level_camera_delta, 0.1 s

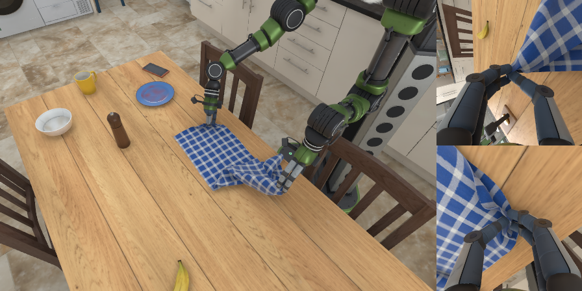R -32 861 844, -2 100 1, 20 -1 98, 0, tips 0 -8 146, 12 5 147, -12 5 146. L 203 720 438, -53 66 -53, 42 75 51, 0, tips 0 7 145, 12 -4 146, -12 -4 147. Camera 1640, 0 77 64, 100 0 0

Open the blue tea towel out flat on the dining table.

R501498501500500500500t500519490i500485493m500486494 L500496500t500474484i500517490m500522488
